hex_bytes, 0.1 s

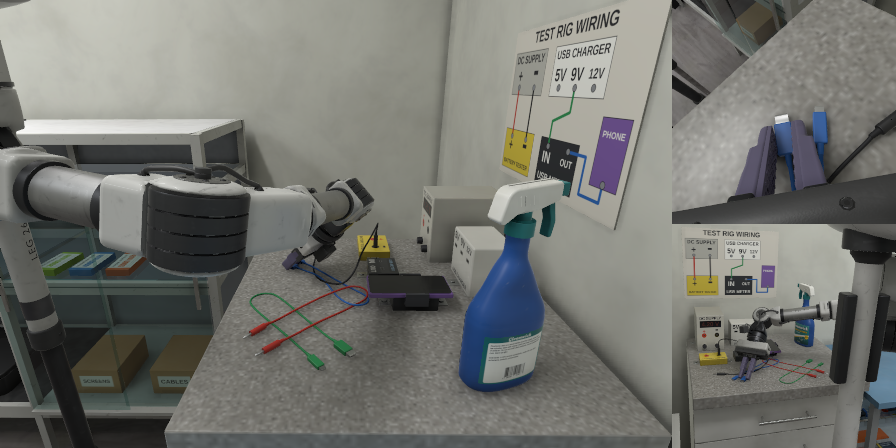R -96 358 763, -55 73 40, 59 0 81, 15. Base. Camera 373, 0 34 94, 100 0 0

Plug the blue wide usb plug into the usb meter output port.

800800800800800800FFF800800800
